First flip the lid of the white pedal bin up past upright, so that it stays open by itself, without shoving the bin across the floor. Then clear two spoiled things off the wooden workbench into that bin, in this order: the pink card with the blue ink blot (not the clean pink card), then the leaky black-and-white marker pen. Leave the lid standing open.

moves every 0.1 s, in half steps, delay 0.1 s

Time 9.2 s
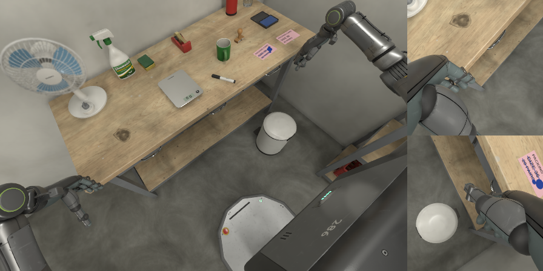C564 R626678429548586484422550537000t576614595i528596625m505600633r485593626l463582609e663628359 L396651264527589463525457413114t518513647i525376648m505375649r485375645l467377622e411632190

R499500498
R499504498e491510504 L501504497e499508507
R499510498e491516504 L501512497e499516507
R501520497e493526503 L499522498e499526507
R501528497e493534503 L499530498e499534507
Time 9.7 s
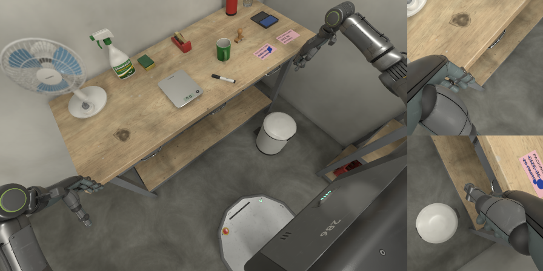C564 R626679429548586484422550537000t576614595i528596625m505600633r485593626l463582609e663629359 L396652263527589463525457413114t518513647i525376648m505375649r485375645l467377622e411632190

R501536497e493542503 L499538498e499542507
R501544497e493550503 L501546497e501550506
R501552497e493556503 L501554497e501556506
R501560497e492562502 L501562497e503562505
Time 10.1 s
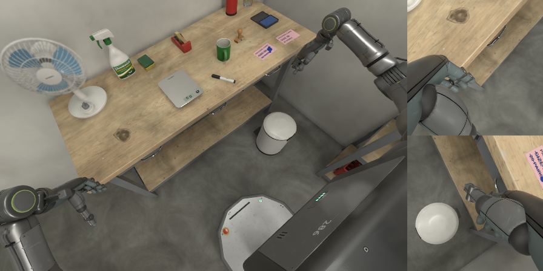C564 R626685429548586484422550537000t576614595i528596625m505600633r485593626l463582609e663635359 L396659264527589463525457413114t518513647i525376648m505375649r485375645l467377622e411638190

R501566497e489566501 L501566497e504566505
R502566499e489564501 L501564497e504564505
R502556499e492560502 L501556497e501558506
R501554497e493558503 L501554497e501558506
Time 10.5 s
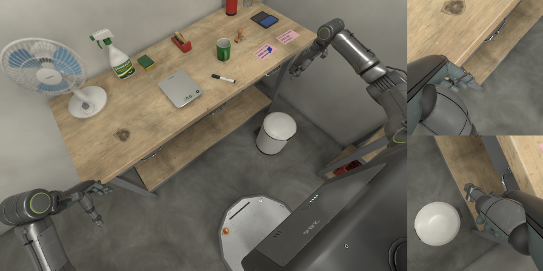C564 R626696429548586484422550537000t576614595i528596625m505600633r485593626l463582609e662644359 L396669263527589463525457413114t518513647i525376648m505375649r485375645l467377622e411648190

R501552497e495558503 L501554497e501558506
R501554497e493560503 L501556497e501560506
R501556497e493560503 L501558497e501560506
R499554498e493560503 L499556498e501558506
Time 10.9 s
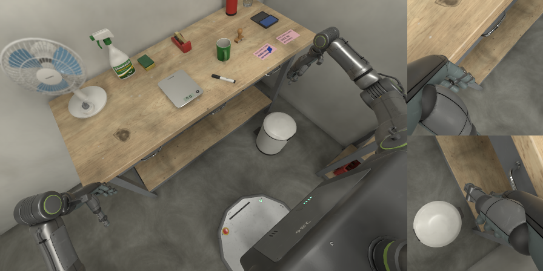C564 R626705429548586484422550537000t576614595i528596625m505600633r485593626l463582609e662653359 L396678263527589463525457413114t518513647i525376648m505375649r485375645l467377622e411657190

R499552498e493558503 L499552498e499556507
R499554498e493558503 L499554498e501558506
R501552497e495558503 L501552497e501558506
R501552497e495558503 L501554497e501558506
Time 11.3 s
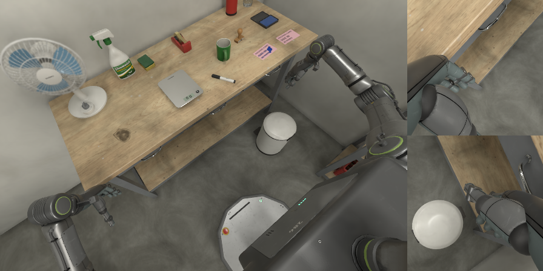C564 R626714429548586484422550537000t576614595i528596625m505600633r485593626l463582609e662662359 L396687263527589463525457413114t518513647i525376648m505375649r485375645l467377622e411666190

R501552497e495558503 L501552497e501558506
R501554497e493560503 L501556497e501558506
R501556497e493560503 L501556497e501560506
R502554499e493560503 L501556497e501560506
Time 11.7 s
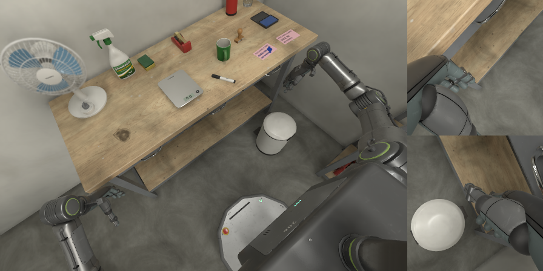C564 R626722429548586484422550537000t576614595i528596625m505600633r485593626l463582609e662671359 L396696263527589463525457413114t518513647i525376648m505375649r485375645l467377622e411674190

R502556499e493560503 L501558497e501560506
R500554500e493560503 L501556497e501560506
R499554498e495560503 L499556498e501560506
R499556498e495562503 L500556500e501560506
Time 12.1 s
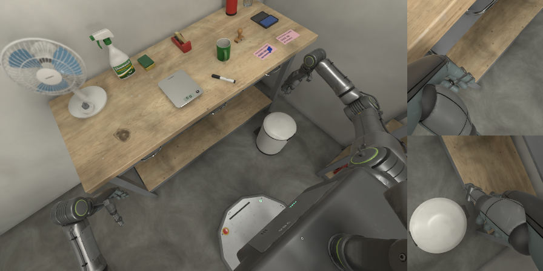C564 R626732429548586484422550537000t576614595i528596625m505600633r485593626l463582609e662680359 L396705263527589463525457413114t518513647i525376648m505375649r485375645l467377622e411684190

R501556497e495560503 L500556500e501560506
R501554497e495558503 L502554499e501558506
R501552497e495556503 L501552497e500556504
R501552497e495558503 L501554497e500556504
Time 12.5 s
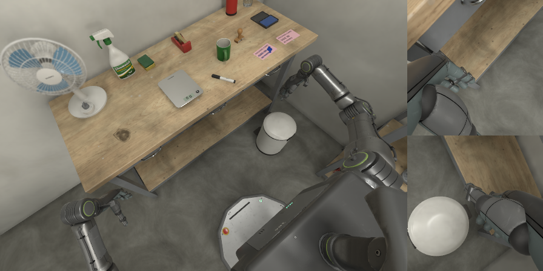C564 R626741429548586484422550537000t576614595i528596625m505600633r485593626l463582609e662689359 L396714264527589463525457413114t518513647i525376648m505375649r485375645l467377622e411693191

R501554497e495560503 L501556497e500558504
R501556497e495560503 L501558497e500560504
R499556498e495560503 L501558497e501560506
R499556498e495560503 L499556498e501558506
